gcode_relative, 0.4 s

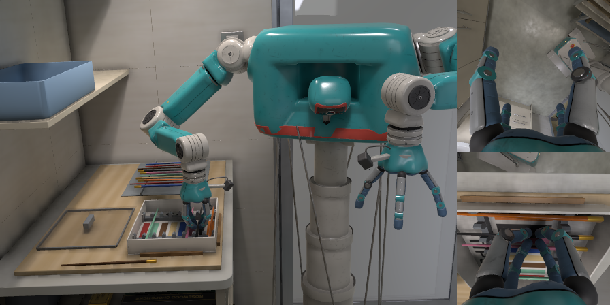R 313 -303 825, -2 0 -100, 91 -41 -2, 13, tips 0 -14 123, 12 0 122, 0 13 123, -12 0 123. L 503 204 1010, 0 0 -100, 0 -100 0, 126, tips 0 73 123, 73 0 123, 0 -73 123, -73 0 123. Base. Camera 1394 208 1387, -89 -34 -29, -35 94 -4

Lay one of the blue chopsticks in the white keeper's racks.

T1 G91 G1 X-0.2 Y-0.5 Z5.1 A0.0 B0.0 C0.0 S16.3
